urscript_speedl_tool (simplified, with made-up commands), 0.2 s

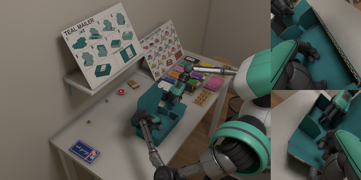R 235 1069 1132, -8 99 -12, -59 -14 -79, 25, tips 16 20 105, 16 76 108, 6 44 75, -10 40 66, -21 39 60. L 90 1095 940, -1 100 1, -60 0 -80, 50, tips 15 -15 124, 24 -81 125, 6 -79 125, -10 -40 66, -21 -39 60. Base. Camera 1112, -1 64 76, 100 1 0

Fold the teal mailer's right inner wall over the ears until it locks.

right: speedl(in_tool([0.001, -0.071, 0.095, 0.00, 0.00, 0.00]), a=5)
right: rq_move(187)
right: set_thumb([-0.004, -0.005, 0.001])
right: set_index([0.000, 0.000, 0.000])
right: set_middle([0.000, 0.000, 0.000])
right: set_ring([0.000, 0.000, 0.000])
right: set_little([0.000, 0.000, 0.000])
left: speedl(in_tool([0.000, 0.000, 0.000, 0.00, 0.00, 0.00]), a=5)
left: rq_move(163)
left: set_thumb([0.000, 0.000, 0.000])
left: set_index([0.000, 0.008, 0.001])
left: set_middle([0.000, 0.002, -0.005])
left: set_ring([0.000, 0.000, 0.000])
left: set_little([0.000, 0.000, 0.000])
set_base([0.000, 0.000, 0.00])
